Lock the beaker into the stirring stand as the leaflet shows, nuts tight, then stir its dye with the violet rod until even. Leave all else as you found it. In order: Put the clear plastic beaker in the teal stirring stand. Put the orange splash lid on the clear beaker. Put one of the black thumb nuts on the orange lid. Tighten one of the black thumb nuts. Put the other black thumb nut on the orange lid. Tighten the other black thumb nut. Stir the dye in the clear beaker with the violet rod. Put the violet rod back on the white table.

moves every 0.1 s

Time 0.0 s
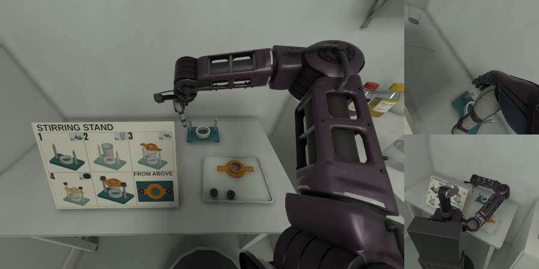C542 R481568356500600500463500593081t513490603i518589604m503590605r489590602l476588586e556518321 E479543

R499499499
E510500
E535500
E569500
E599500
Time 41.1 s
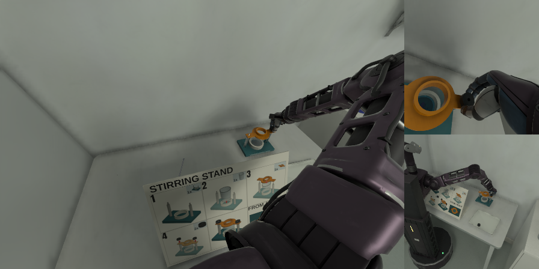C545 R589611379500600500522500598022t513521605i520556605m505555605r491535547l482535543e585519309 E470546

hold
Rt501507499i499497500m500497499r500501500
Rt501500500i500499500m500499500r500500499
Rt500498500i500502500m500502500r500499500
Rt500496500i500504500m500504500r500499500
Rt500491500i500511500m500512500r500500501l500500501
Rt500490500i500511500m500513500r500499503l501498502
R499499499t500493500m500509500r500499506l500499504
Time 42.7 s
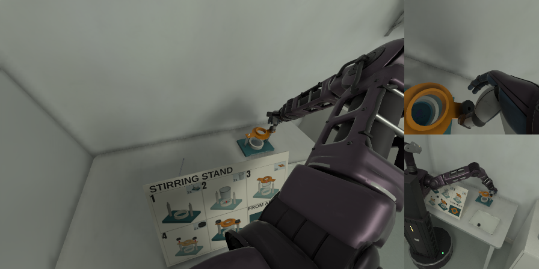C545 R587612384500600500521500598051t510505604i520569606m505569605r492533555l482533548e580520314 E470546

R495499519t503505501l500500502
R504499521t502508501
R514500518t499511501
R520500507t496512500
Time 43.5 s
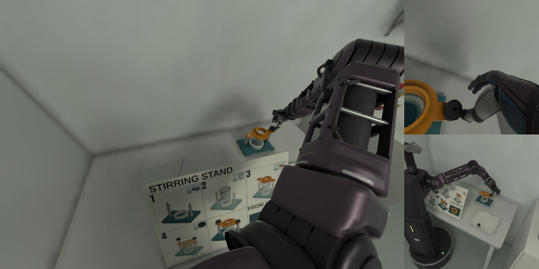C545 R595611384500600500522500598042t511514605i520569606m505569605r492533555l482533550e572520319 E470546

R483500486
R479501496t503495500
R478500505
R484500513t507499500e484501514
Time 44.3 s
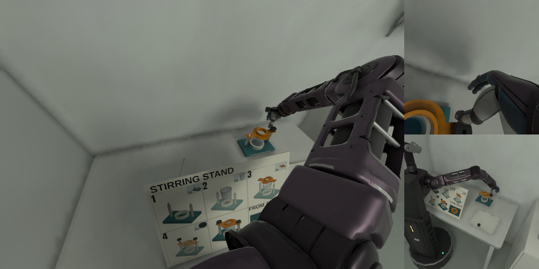C545 R590612391500600500522500598046t517510604i520569606m505569605r492533555l482533550e582526315 E470546

R521500490t497505500
R512499481t496500500
R502499477t496497500
R493499479t496492501e467470516
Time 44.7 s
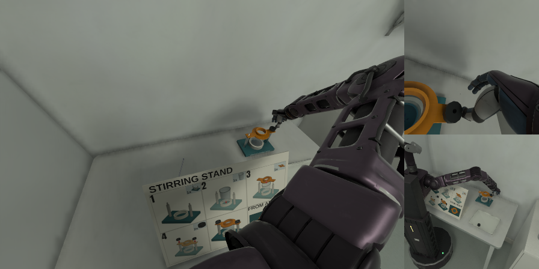C545 R594612384500600500522500598038t512518604i520569606m505569605r492533555l482533550e585525311 E470546

R483500484t499490501e445472531
R478500495t501490501e448485529
R477501505t503492500e470498517
R483501513t506496500e501506503
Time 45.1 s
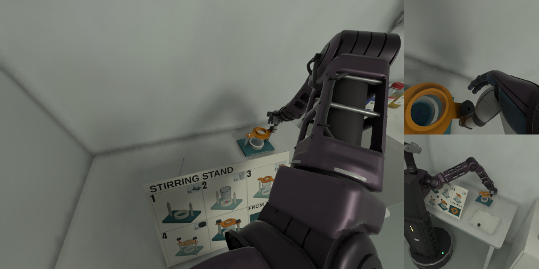C545 R588612384501600500522500598053t508503604i520569606m505569605r492533555l482533550e567517321 E470546

R493501519t507501501e537519486
R505499521t506506501e555531475
R518498518t503507501
R521498505t498509500
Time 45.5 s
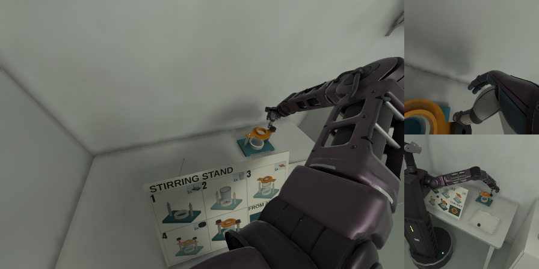C545 R590612391500600500522500598049t520507605i520569606m505569605r492533555l482533550e583527315 E470546

R520500490t495507500
R512500480t493503499
R502501476t493498499
R493500478t494493500e482476507
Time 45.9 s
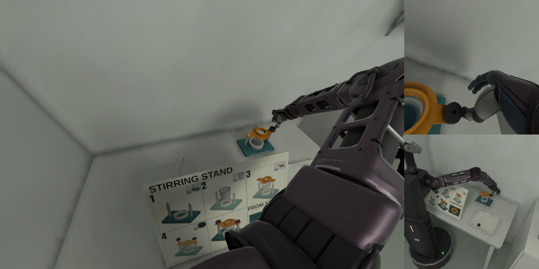C545 R594612385500600500522500598038t511518603i520569606m505569605r492533555l482533550e585525311 E470546

R485501484t497490501e486483505
R480500492t500491501e501497498
R479500501t503492501e505505498
R482500510t507496500e498507506
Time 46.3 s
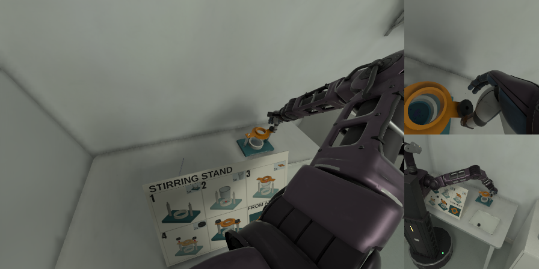C545 R588612384500600500522499598052t505504604i520569606m505569605r492533555l482533550e584522311 E470546

R489500517t509500500e494509510
R499500521t510506501e499515508
R511500519t505509500
R520501509t501510500
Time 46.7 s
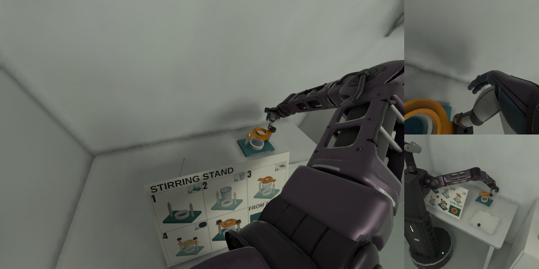C545 R590612391500600500522500598051t519505604i520569606m505569605r492533555l482533550e585528313 E470546

R522500495t497510500
R516500483
R505500477t493501500
R495501476t493496500e492479499
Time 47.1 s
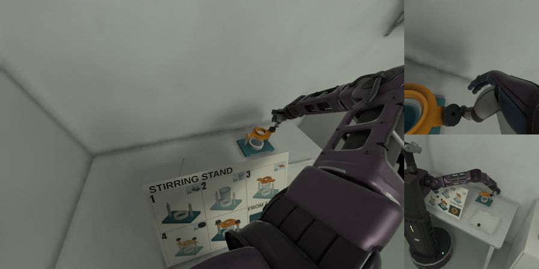C545 R594612385500600500522499598036t513520603i520569606m505569605r492533555l482533550e587527310 E470546

R486501481t496491501e494485499
R481501487t499489501e502495495
R485500490t503489501e507500493
R491500492t506493501e506501494
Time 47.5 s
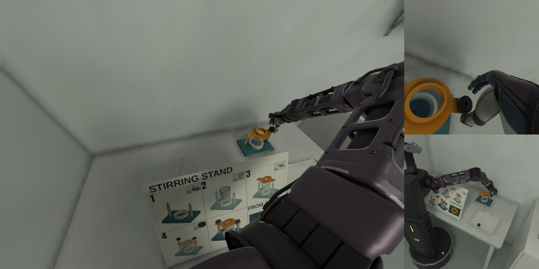C545 R590612381500600501522499598048t509509604i520569606m505569605r492533555l482533550e588524308 E470546

R496500494t506497501e502499497
Rt502501500
Rt501503500
hold
hold
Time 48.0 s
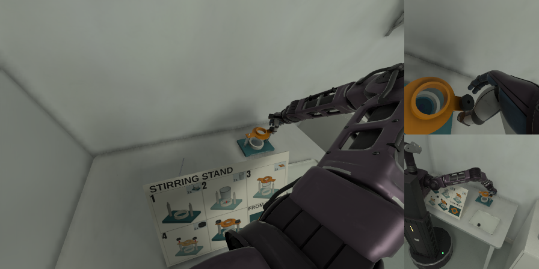C545 R589612380500600500522500598047t513509605i520569606m505569605r492533555l482533550e588523307 E470546

R500499501t500501500
R500499505
R495499509
R489500511
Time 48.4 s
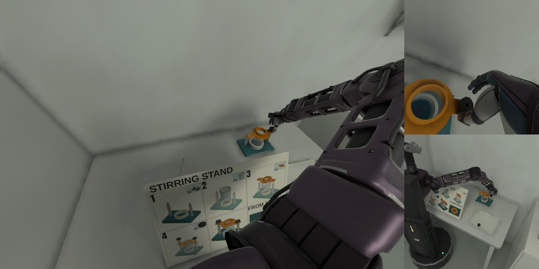C545 R589612382500600500522500598048t512508605i520569606m505569605r492533555l482533550e587523309 E470546

R490500515
R495500520t502505500e492510513
R506499521t502508500e499516508
R517500516t500511500e509522500
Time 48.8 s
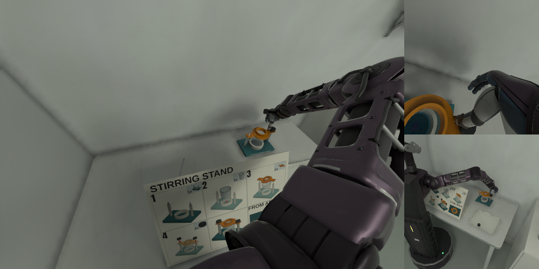C545 R588612389500600500522500598052t516504604i520569606m505569605r492533555l482533550e585527313 E470546

R522500502t497510500e513515492
R521500488t495506500e513504487
R510499480t497500500e505490491
R499499477t498497500e497481495
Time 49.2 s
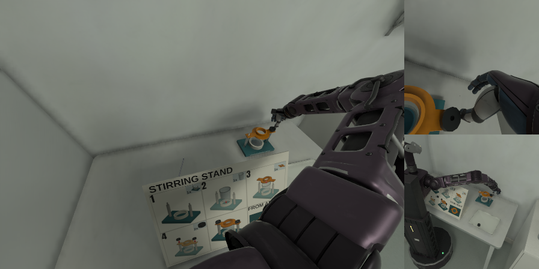C545 R595612387500600500522500598041t512516604i520569606m505569605r492533555l482533550e588529310 E470546

R489499481t500494500e495483498
R482500487t501494500
R483500491t503493501
R489500492
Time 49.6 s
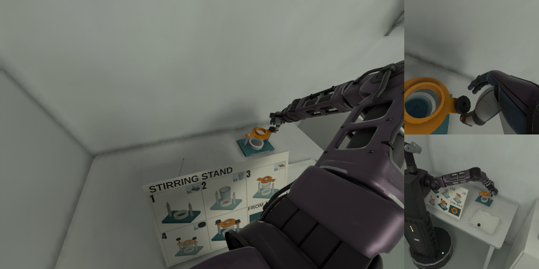C545 R590612381500600500521500598047t509509604i520569606m505569605r492533555l482533550e588524308 E470546

R494500494t505498500
Rt501501500
Rt500502500
Rt499502500
R499499499
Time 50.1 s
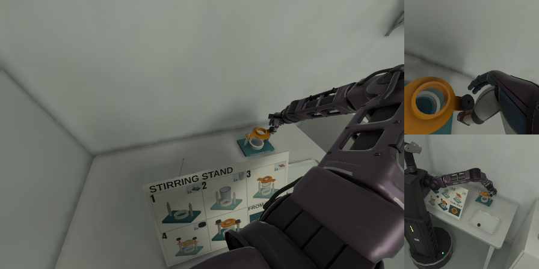C545 R589612380500600500522500598047t513509605i520569606m505569605r492533555l482533550e589524307 E470546

R500499500
R500499503
R499499507
R492500510
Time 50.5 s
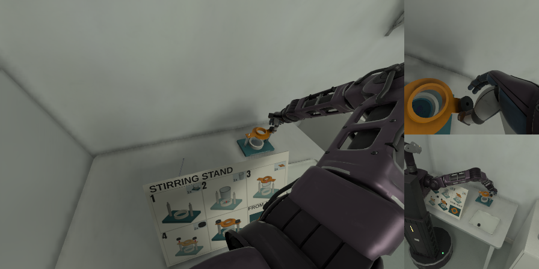C545 R589612381500600500522500598047t512509605i520569606m505569605r492533555l482533550e588524308 E470546

R488500513e491504512
R492500518t502504500e488506515
R500499521t503507500e492510512
R512499519t501510500e503518504
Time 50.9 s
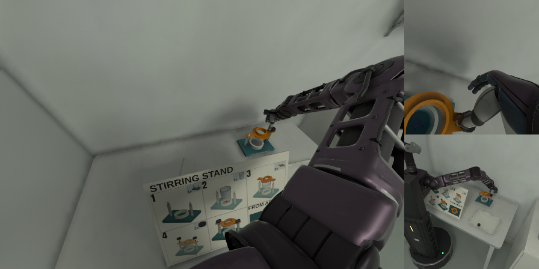C545 R587612388500600500522500598053t515503604i520569606m505569605r492533555l482533550e584526313 E470546

R521500510t498511500e512521497
R524500495t495508500e515512489
R518499484t497501500e512500488
R506499477t499498500
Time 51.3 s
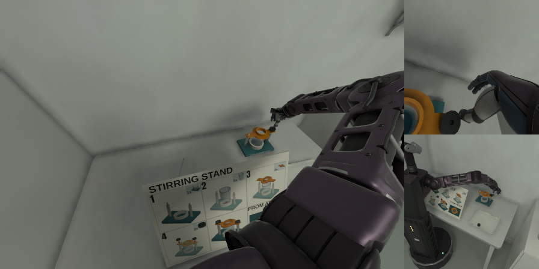C545 R595612388500600500522500598042t513514605i520569606m505569605r492533555l482533550e588530310 E470546

R494499475t500496500e494477497
R483500481e495483497
R479500488e502495495
R484500493
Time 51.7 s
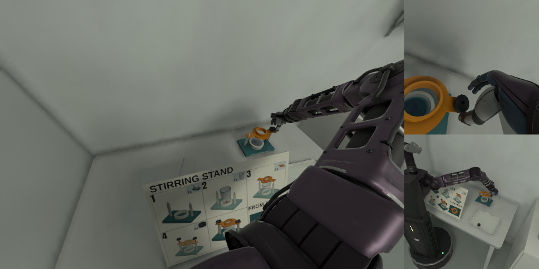C545 R591612381500600500521500598046t512510604i520569606m505569605r492533555l482533550e588523308 E470546

R493500495
hold
hold
R499499499
hold
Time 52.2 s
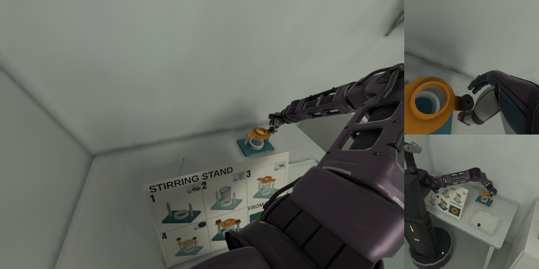C545 R589612380500600500522500598046t513510605i520569606m505569605r492533555l482533550e589523307 E470546

hold
hold
R498500497t500505500i500495500m500495500
R497499495500498500500
R498499495500487500500t500502500i500499500m500499500
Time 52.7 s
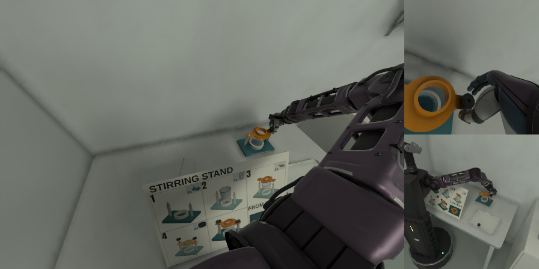C545 R589612379500600500519500598039t513514605i520565606m505565605r492533555l482533550e589523306 E470546

R499499497500474500500t500506499i499497499m500497499l500500499e466482525
R498499500501465500500t500501500m500498500l501500500
R495500499499459500500t500505499i500496499m500496499l500500499
R498500499499456500500t500499500i501500500m500500501l500500501e490518518
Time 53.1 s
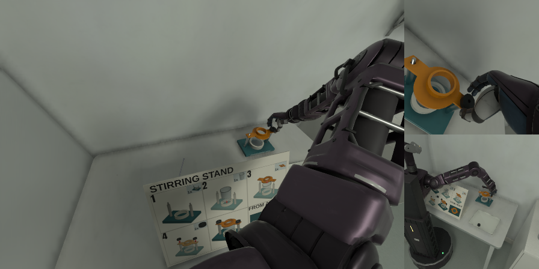C545 R589612379501600500468500595033t513517604i520562605m505562605r492533555l482533550e578519315 E470546

R500500498499454500500m500501500
R499500498500454501500
R498500498500454501500
R499499498500461501500
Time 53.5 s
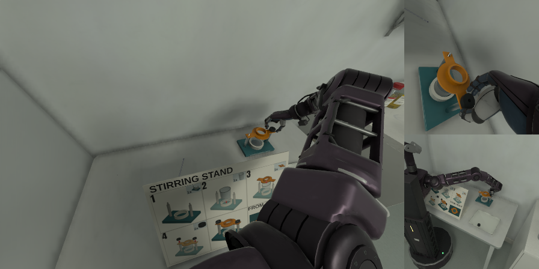C545 R588612379500600500417500556035t513516604i520563605m505564605r492533555l482533550e578532320 E470546

R500499498500479500500i499500500
R500499498500493500500
hold
hold
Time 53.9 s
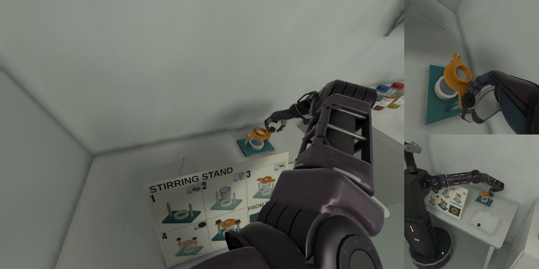C545 R589612379500600500411500546035t513515604i520563605m505564605r492533555l482533550e578539321 E470546

hold
hold
R498498499
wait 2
R498499498
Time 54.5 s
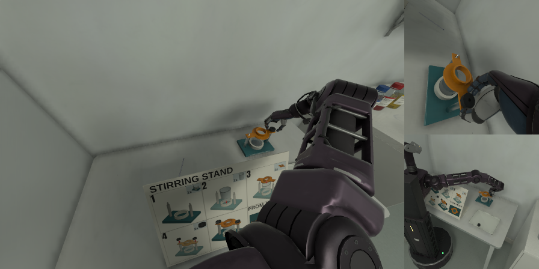C545 R589612379500600500411500546035t513515604i520563605m505564605r492533555l482533550e578538321 E470546

hold
hold
Rt500503500i500497500m500497500
Rt500505500i500496500m500495500
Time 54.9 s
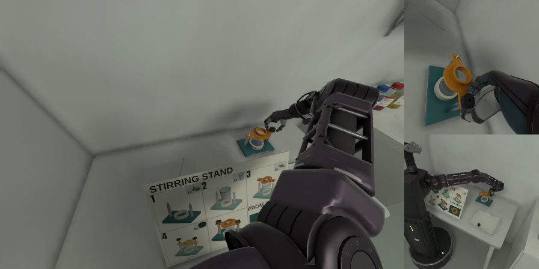C545 R588612378500600500411500546033t513517604i520562605m505562605r492533555l482533550e578538321 E470546

Ri500496500e505503497
Rt500504500i500496500m500495500
Rt500499500i500499500m500499500
R499499499t500506499i500499500m500498499l501500499
Rt501517495i499494498m499493497r500501498l500500498
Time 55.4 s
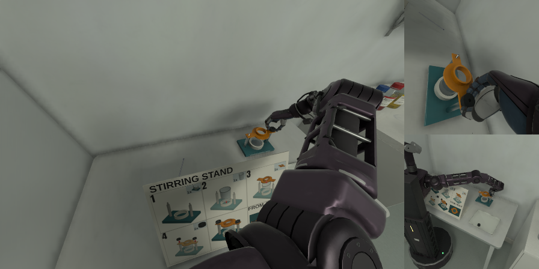C545 R589612378500600500411500546025t513520604i519558605m505558605r492533555l482533550e579538320 E470546

Rt503530489i499486496m499486494r500500497l501500498
Rt503531487i499485496m499485494l501500498
Rm500484494r500500498l501500498
R498499499500501500500t503528489i498488496m500486495r500500498
R498499500500514500500t502524491i498490497m500488496r500500498l500500498
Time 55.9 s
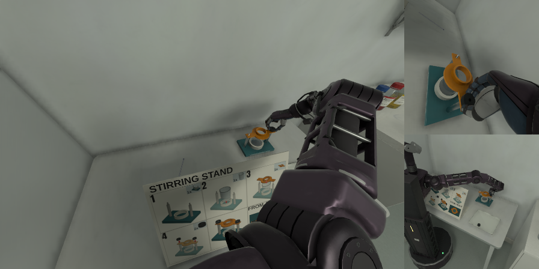C545 R589612378500600500411500546020t513523604i520555605m505556605r492534552l483533547e579538320 E470546

R498499500500531500500t501518494i498493498m500491497r500500498l500500498
R498499500501544500500t500513496i499496499m500494498r500500498
R498499500501551500500t500509498i500498500m500496499r500501498l500500498
R499499500500555500500t500507499i500499500m500497499
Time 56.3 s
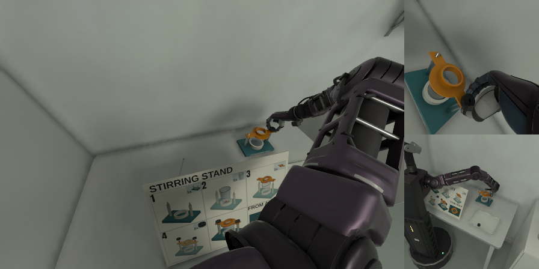C545 R588612379500600501448499586022t512521604i520555605m506556605r492534549l482533545e581525315 E470546

R499499500500556500500t501506499i500501500m500498499l500501499
R500499500500557500500r500501499
R499500498499557500500t502508499r500501500
R499500498499556500500t503511498i499498500m499496499e513516495
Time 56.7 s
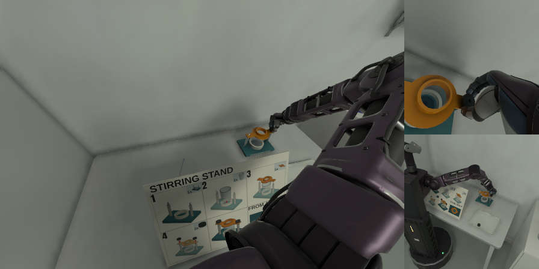C545 R589612379499600500526500597024t512521604i520557605m506557605r492535548l482534544e587521308 E470546

R499500499499556500500t503515496i499494499m499493498r500501500
R499500499500548499500i499493498m499491497r499501499l500501499
R499500499500528499500i499493498m500490497
Rt504512497
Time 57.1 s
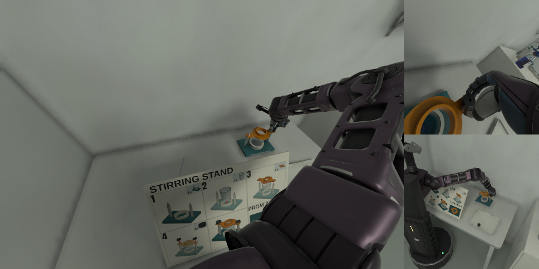C545 R588612379500600500578500563022t511522604i520556605m506558605r491536548l482535543e586527311 E470546

Rt505512497i499495499m499491497
hold
R499499498500501500500i499494499
R500499499500513500500t506521493i498490497m499486495e492501508
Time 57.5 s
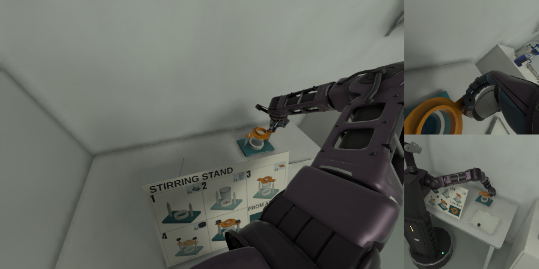C545 R588612379500600500578500562022t511522604i520557605m505558605r491536547l482535543e586527311 E470546

R500499499500529500500t507527489i498486495m499483493
R500499499500539500500i498487496
R500499498500542500500m500484494
R500499498500542500500t507526490m500485494e470508525
